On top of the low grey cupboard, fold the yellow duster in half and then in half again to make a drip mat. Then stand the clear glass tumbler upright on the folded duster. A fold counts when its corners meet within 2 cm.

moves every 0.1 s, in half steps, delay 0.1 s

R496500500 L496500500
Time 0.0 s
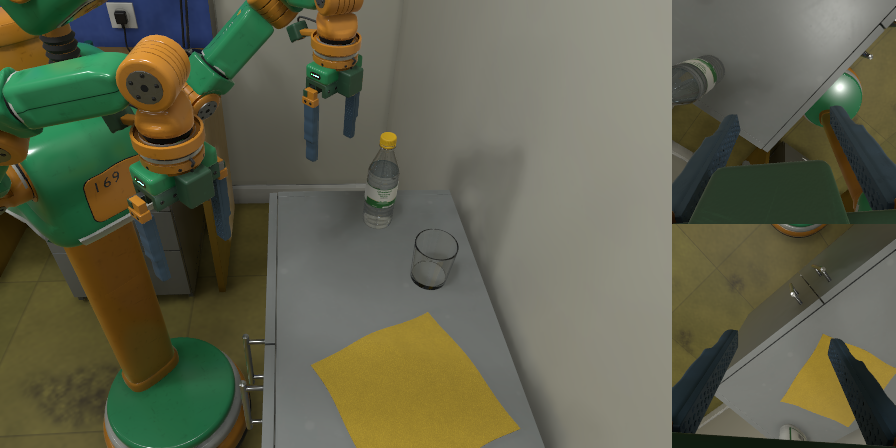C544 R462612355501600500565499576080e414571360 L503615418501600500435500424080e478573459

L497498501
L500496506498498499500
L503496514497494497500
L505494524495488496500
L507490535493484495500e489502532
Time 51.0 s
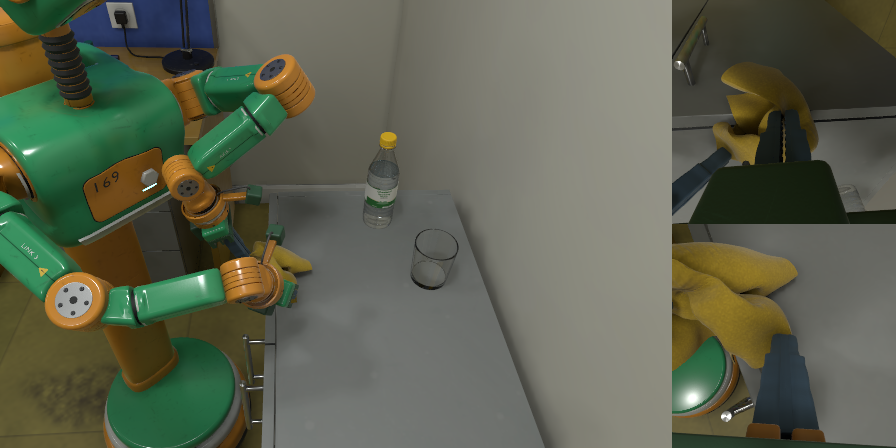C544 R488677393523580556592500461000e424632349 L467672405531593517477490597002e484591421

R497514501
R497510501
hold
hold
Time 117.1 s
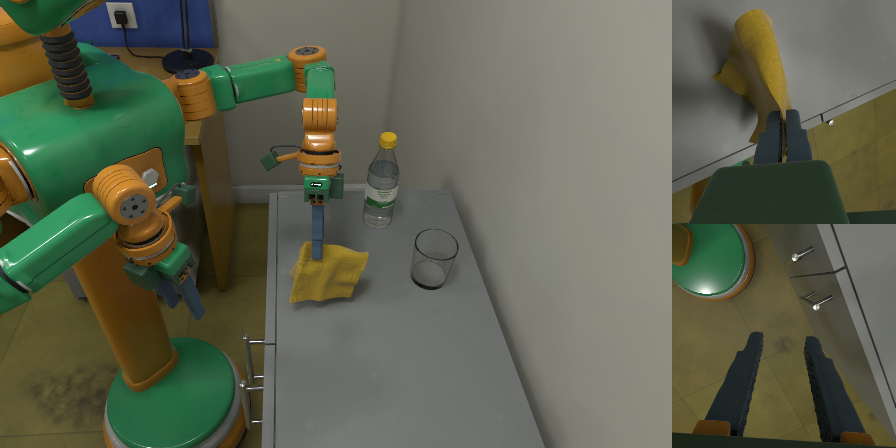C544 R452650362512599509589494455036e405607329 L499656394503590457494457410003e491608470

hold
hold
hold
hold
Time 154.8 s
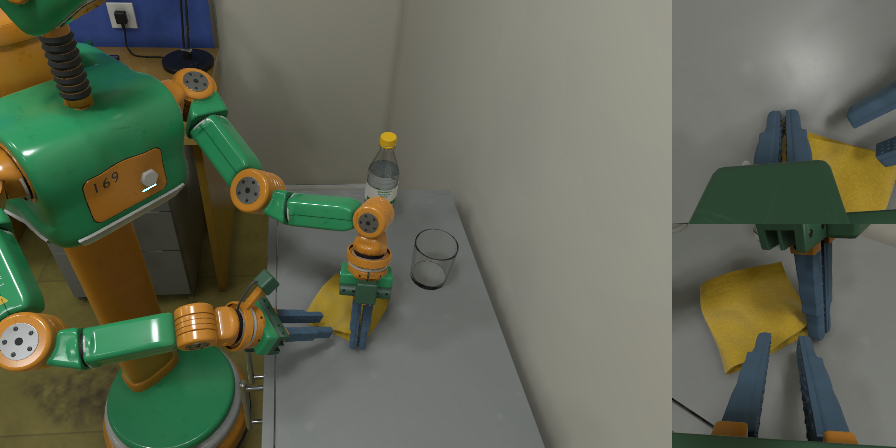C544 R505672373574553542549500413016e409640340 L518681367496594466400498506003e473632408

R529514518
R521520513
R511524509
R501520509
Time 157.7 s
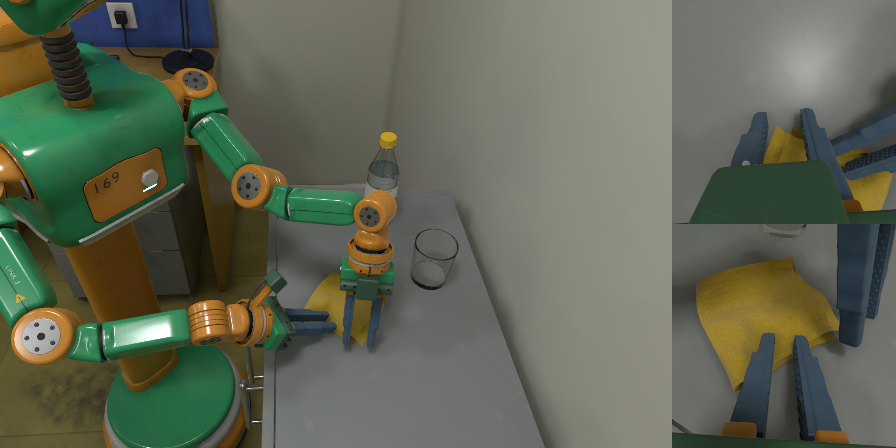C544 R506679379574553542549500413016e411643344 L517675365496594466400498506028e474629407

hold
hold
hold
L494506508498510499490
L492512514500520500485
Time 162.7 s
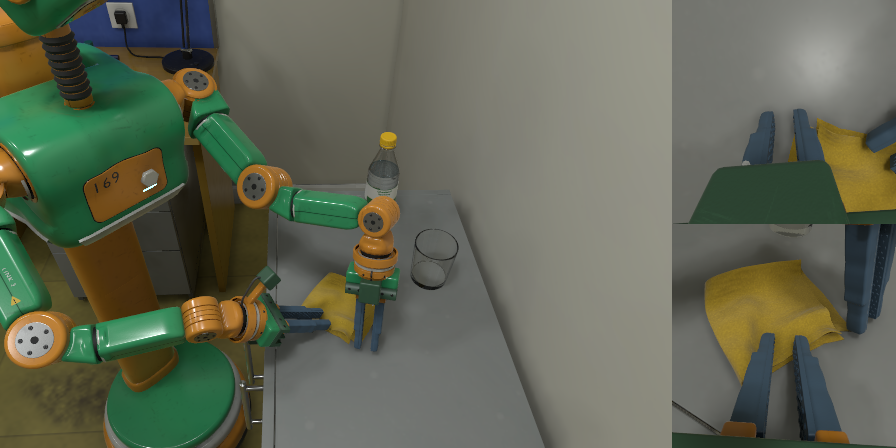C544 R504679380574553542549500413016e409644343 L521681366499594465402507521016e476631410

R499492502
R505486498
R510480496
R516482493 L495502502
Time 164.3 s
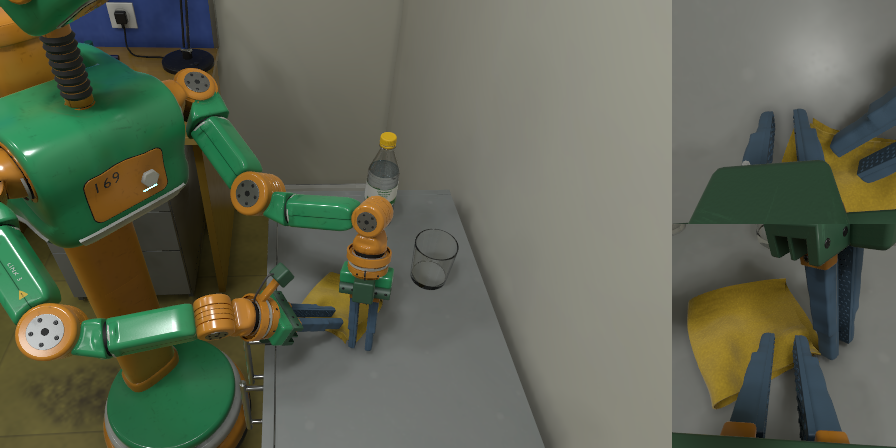C544 R508674378574553542549500413016e413641344 L519680367499594465402507521016e473634409

R481496505 L499486497
R482496506 L502482494
R482494506 L505478493
R482494506 L505478493
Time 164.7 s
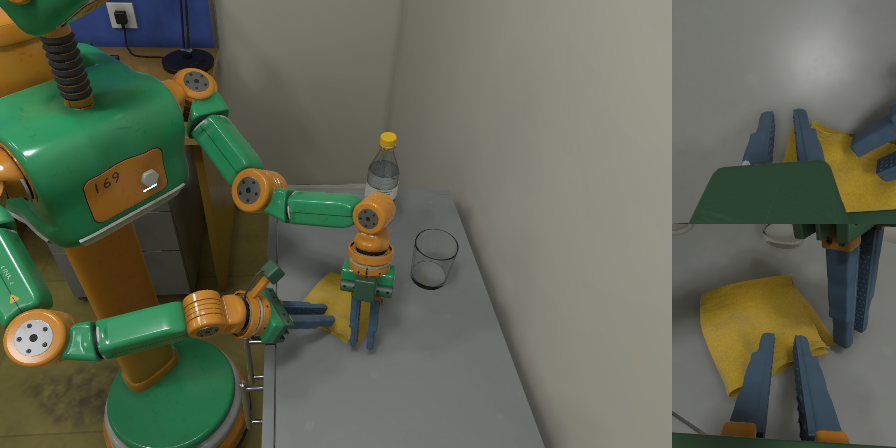C544 R505673379574553542549500413016e411641342 L519678366499594465402507521016e474632408

L503484497
hold
hold
hold
hold
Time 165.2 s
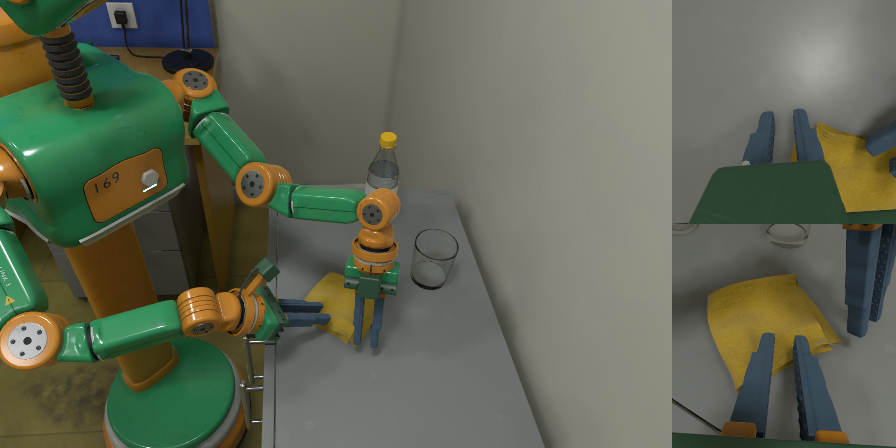C544 R503673379574553542549500413016e409641341 L521675365499594465402507521016e476629409

hold
R495498502 L495500502
hold
L496498500
hold
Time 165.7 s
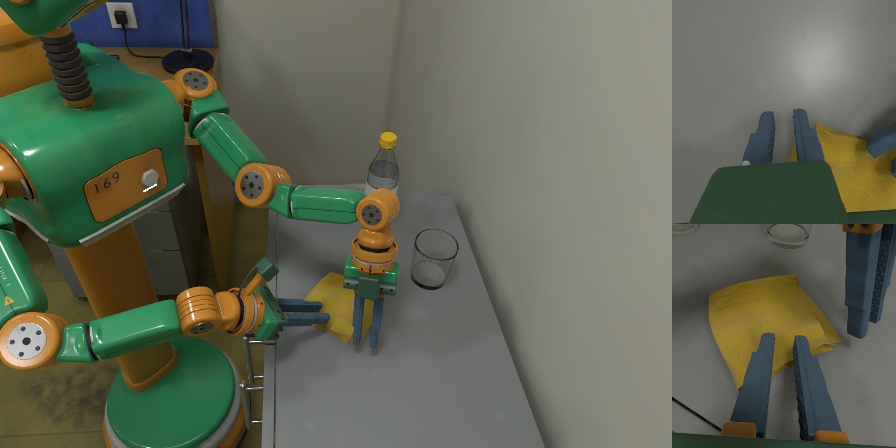C544 R503673379574553542549500413016e409641341 L520675365499594465402507521016e475629408

hold
R517500496500500500493 L505510504
R534500492500500500491 L512520503
R536502491 L510524502
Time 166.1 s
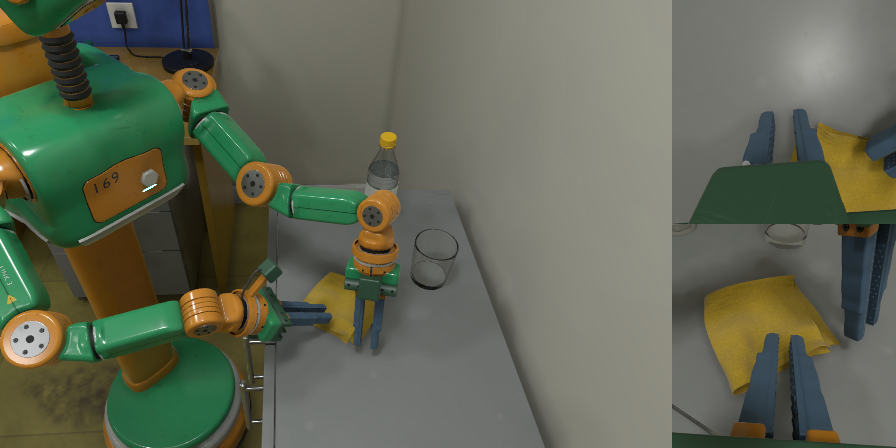C544 R505673379574553542549500413004e410641342 L521676365499594465402507521016e476629409

R526506494 L503522503
R512512496 L497518503
R503516499 L495512502
R496512498 L492504503
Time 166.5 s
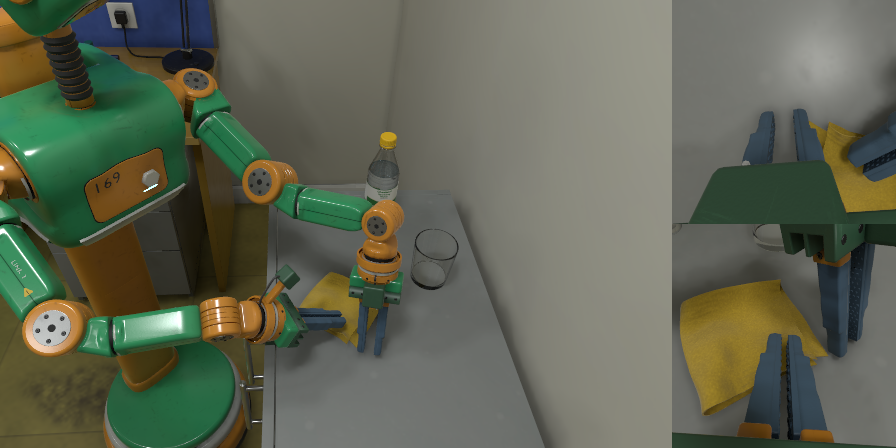C544 R511675377574553542549501413004e415640345 L523681365499594465402507521016e478629410

L490500504
L490502504
L488502504
L485502505
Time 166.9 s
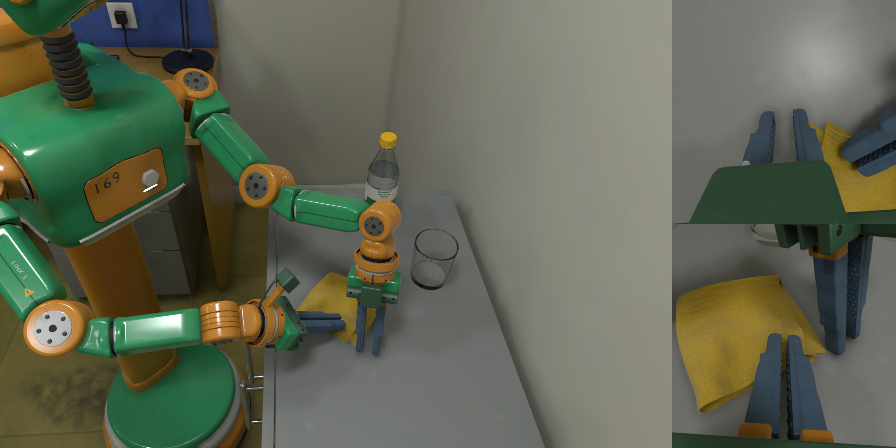C544 R511676377574553542549500413004e415641346 L522681365499594465402507521015e477630410

L484502507e486504492
L485502505e488502493
L485502505
hold
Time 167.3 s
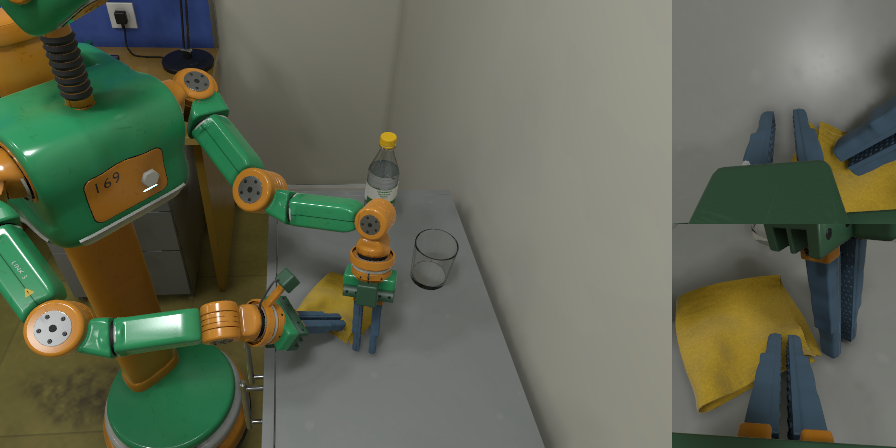C544 R511676377574553542549500413004e415641346 L520681366500594465402507521016e473632408

R497498501
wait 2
R497502501
R497506501
R497506501
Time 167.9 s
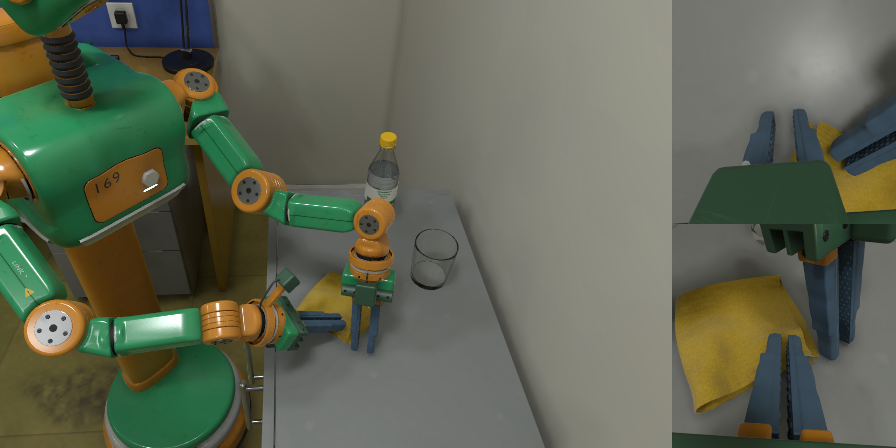C544 R511676377574553542549500413004e415641346 L520681366499594465402507521015e473632408

R495506502
R495504502500500500497
R496504500
R497502501500500500507
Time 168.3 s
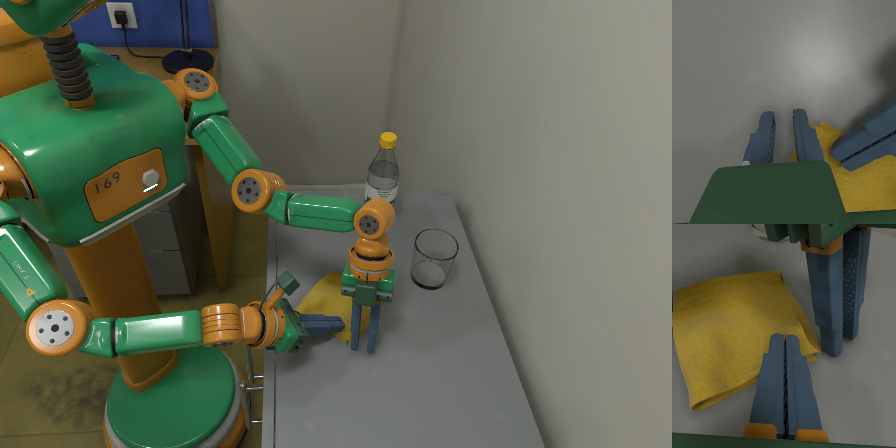C544 R511678377574553542549500413000e415641346 L520681366499594465402507521015e473632408

R497502501
hold
hold
hold
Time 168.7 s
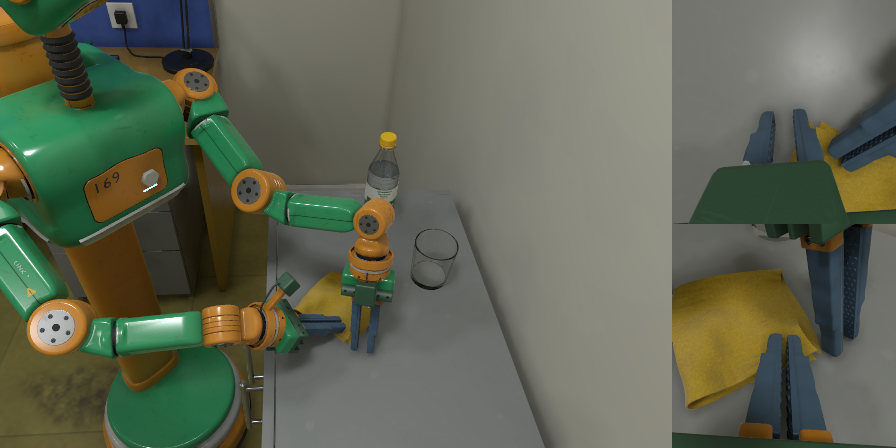C544 R511678377574553542549500413004e415642347 L520681366499594465402507521016e473632408

hold
L497500501
L500498500
L503494497
R497496501 L504486495
R497490501 L503478497
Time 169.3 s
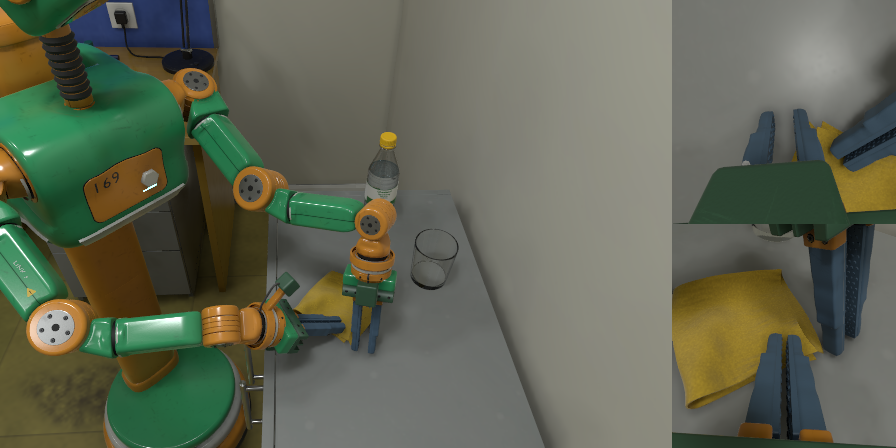C544 R511678377574553542549500413004e415642347 L520681366499594465402507521016e475631409

R496486500 L503472499
R494480498 L502470501
R494476498 L500470500
R495476496 L498474499
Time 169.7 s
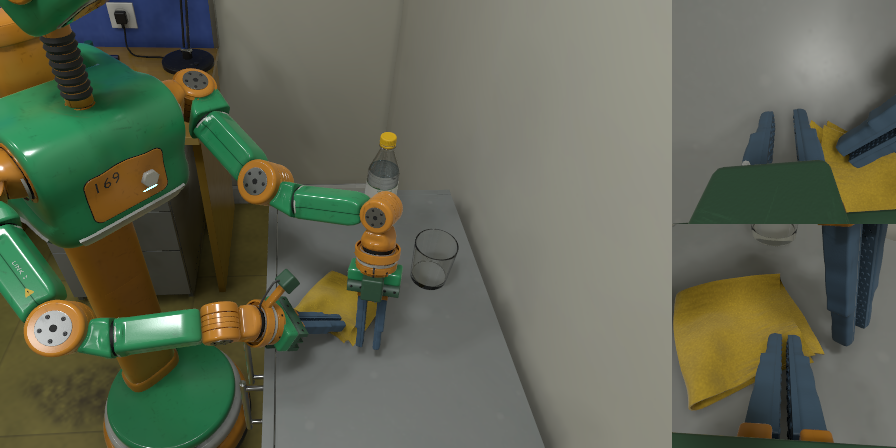C544 R511676377574553542549500413004e415640346 L522676365499594465402507521016e477627409

R493476495 L496478500
R494484498 L495488502
hold
R497498501
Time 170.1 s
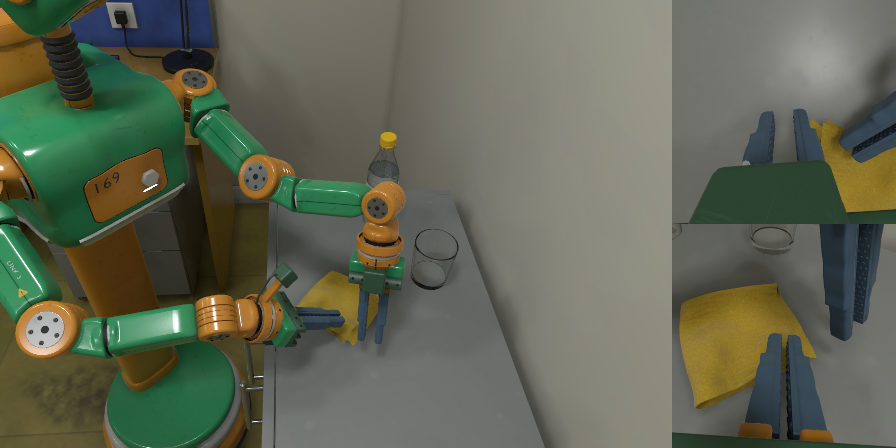C544 R510672376574553542549500413004e414639344 L522671365499594465402507521016e477625408

hold
R494500498
R481500488502498496500 L497498503
R465498475503494493500
R451498462506490490500
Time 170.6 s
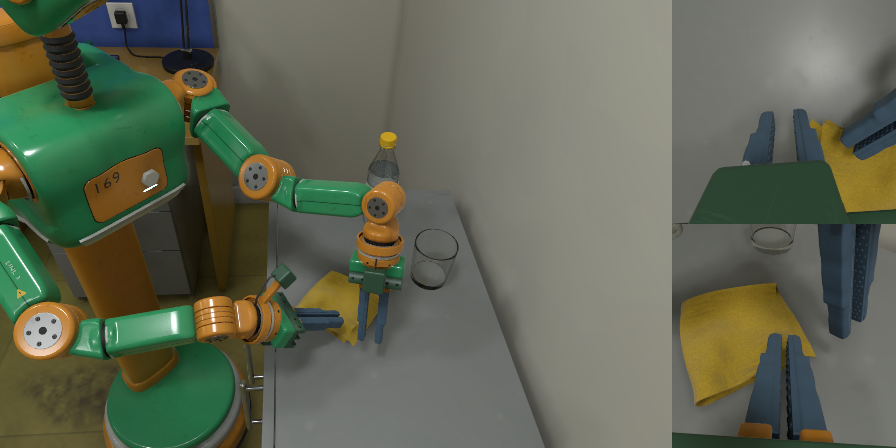C544 R509672375574553542550500413004e413639343 L522671365499594465402507521016e477625408

R444498453506490490500
R442498452507490488500
R447498456507488488500
R458498465508488490500
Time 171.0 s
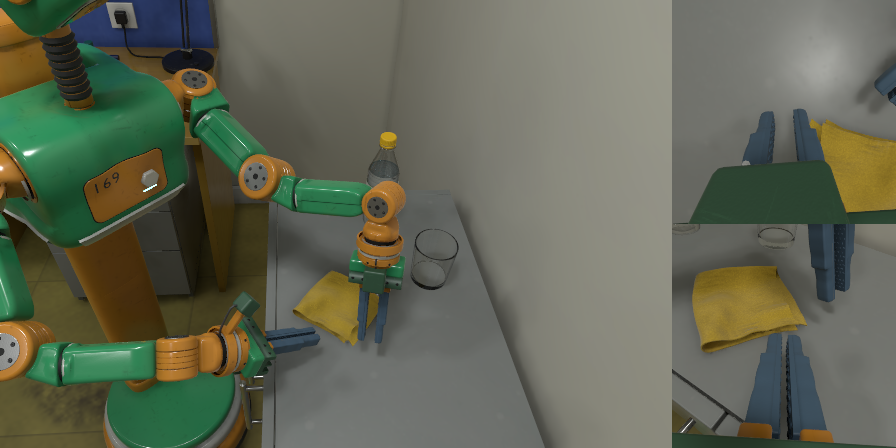C544 R498671365575545549555500416004e402643338 L522671365499594465402507521016e477625408

R468500474508490492500
R481500488505494493500
hold
R497498501
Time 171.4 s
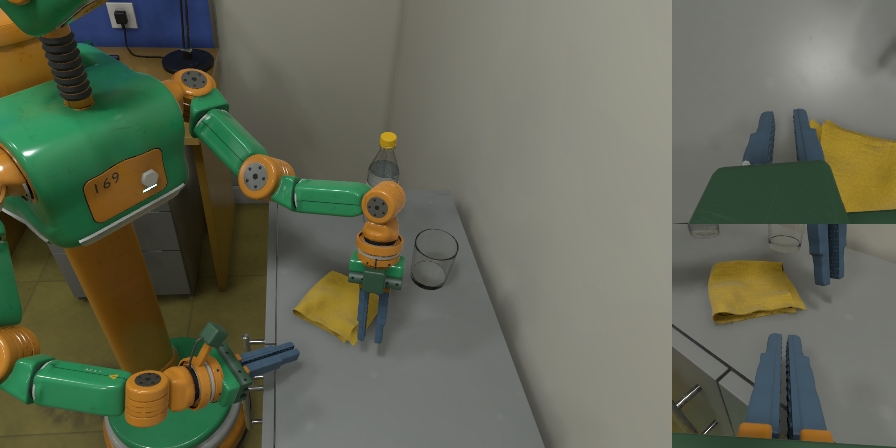C544 R492671359574537556560500420004e397645337 L522671365499594465402507521016e477625408

hold
L497502503
L500510504
L503520508
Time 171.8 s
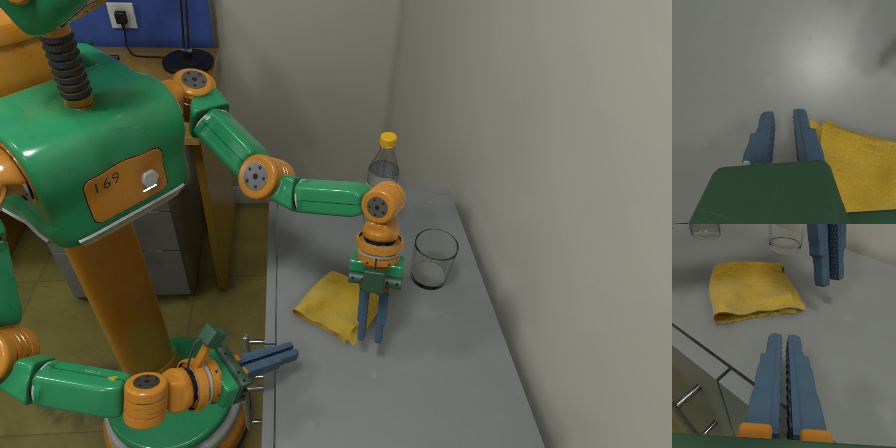C544 R492671359574537556560500420004e397645337 L522672365499594465402507521016e477625409

L507528509
L504532510
L503528510
L501524509
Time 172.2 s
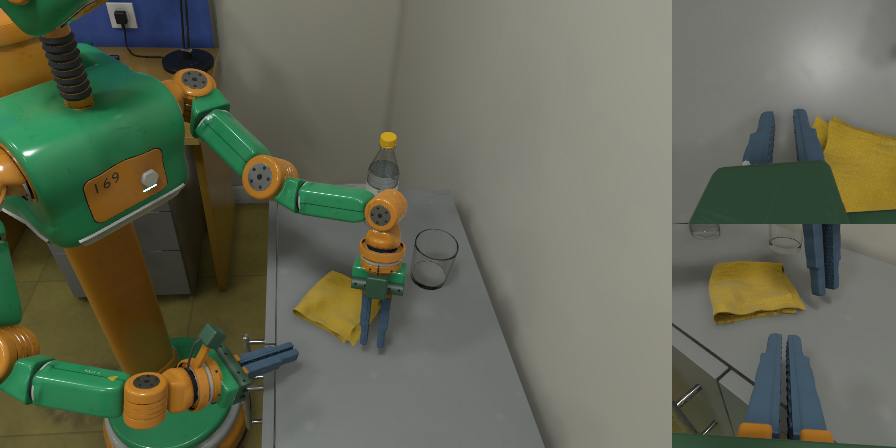C544 R492671359574537556560500420004e397645337 L523677366499594465402506521016e478627410

L500516506
R500500504 L496512505
R510500513498500504500 L491506505
R521500522496502505500 L489502506
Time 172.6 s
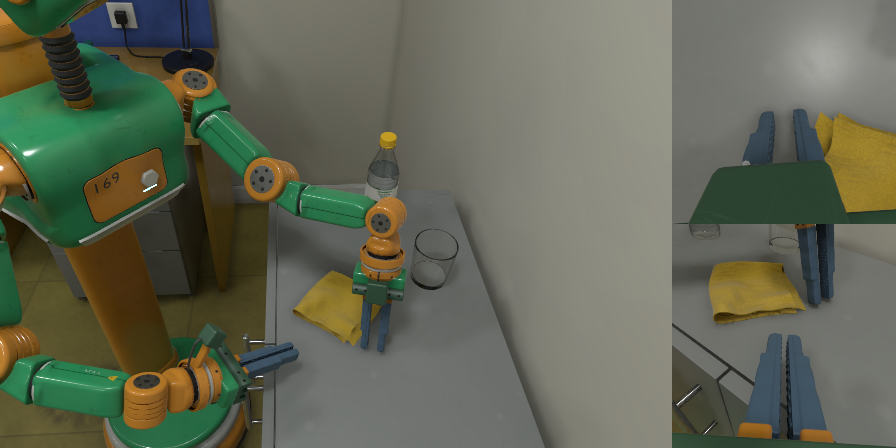C544 R492671359574537556560500420004e397645337 L524681367499594465402507521016e479628411

R533500531494502504500 L488500508
R538500535495504507500 L487502510
R540500538495504507500 L488502508
R540502538493504506500 L488502508
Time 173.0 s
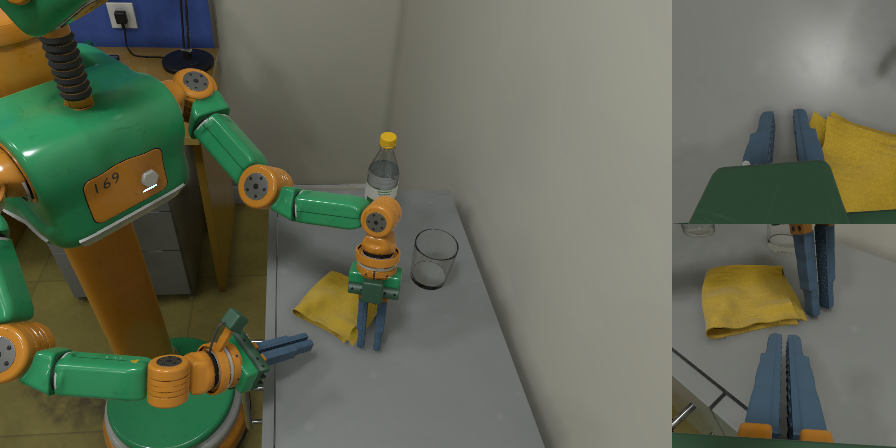C544 R498672365573542554559500419004e403643339 L522681367499594465402507521016e476631410

R540504538492504508500 L485502509
R539504536494506510500 L485502509
R533508531494506508500 L486502507
R524510525494506508500 L489502506
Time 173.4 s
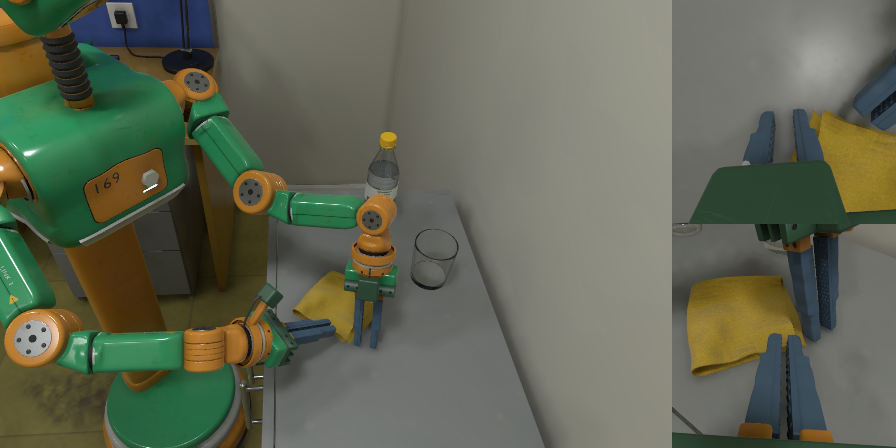C544 R507673373572549550557500418004e412640343 L521681368500594465402507521015e474634409

R514506514496504505500 L490502504
hold
hold
R495498502
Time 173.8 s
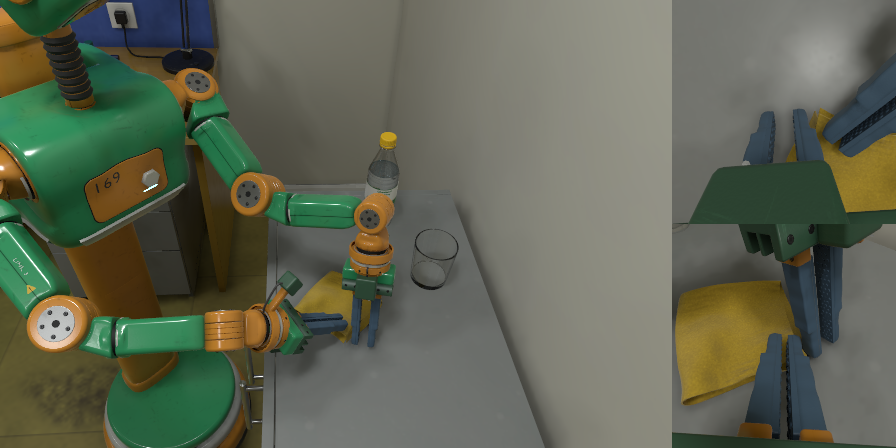C544 R511674376571553547555500416004e417638346 L520681369499594465402507521015e473634409

hold
hold
R498502504
R502506505
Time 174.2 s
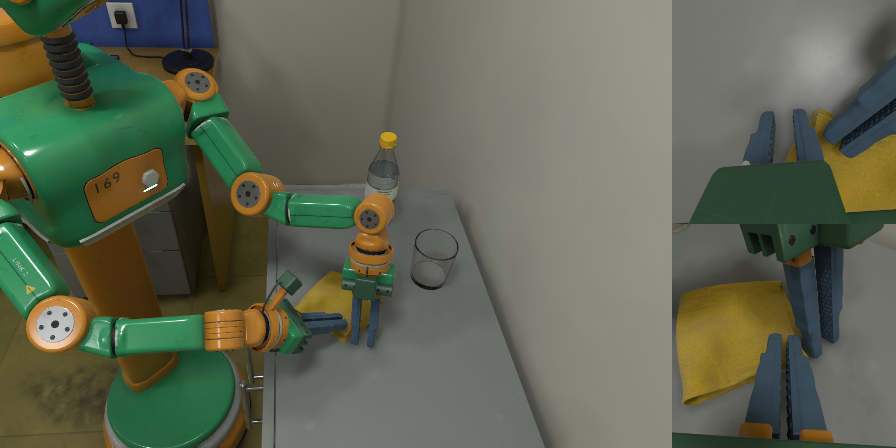C544 R511674376571553547555500416004e417639346 L520681369499594465402507521015e473634409

R502508505
R500508504
R497506503
R495506502
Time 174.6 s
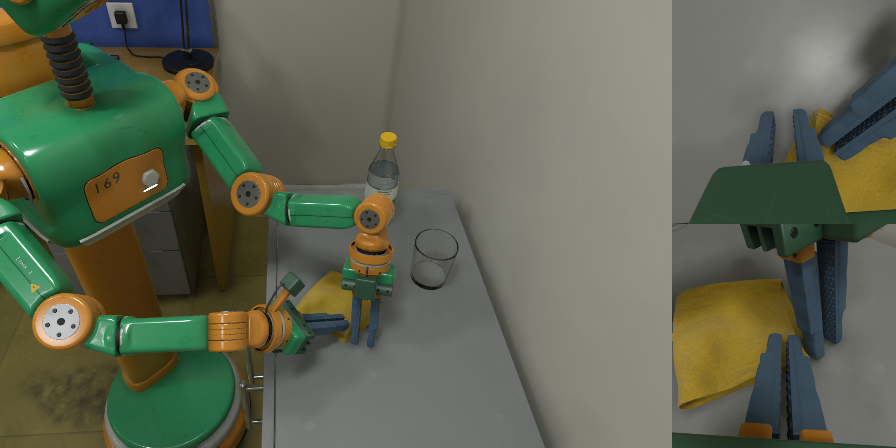C544 R512676377571553547555500416004e418639347 L520681369499594465402507521015e473634409

hold
R493502501
R492502503
R492502503
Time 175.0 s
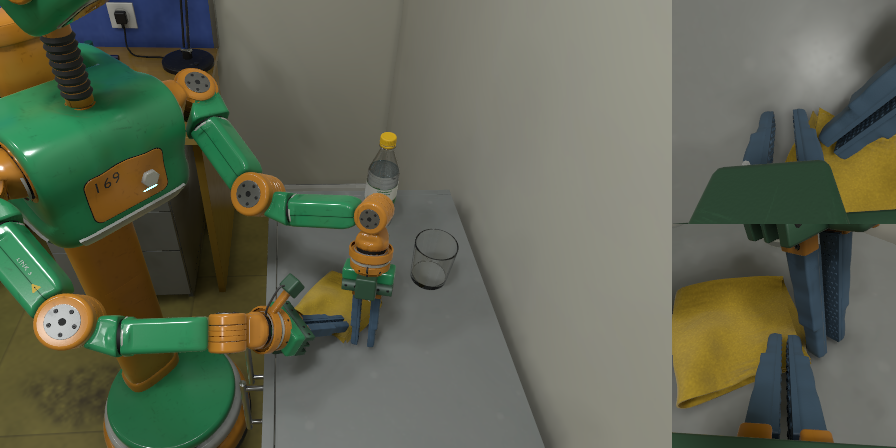C544 R512677377571553547555500416004e418640348 L520681369499594465402507521015e473634409

hold
hold
hold
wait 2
R495498502
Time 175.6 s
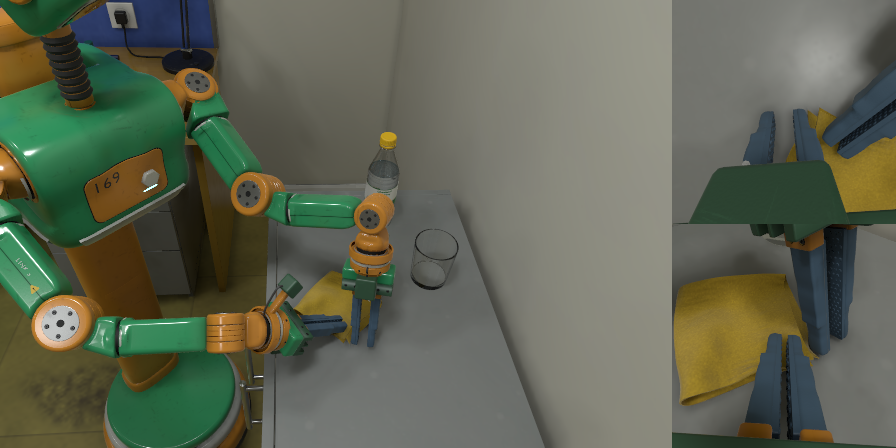C544 R511677377571553547555500416004e417640347 L520681369499594465402507521015e473634409

hold
hold
hold
R495498502
R492498503
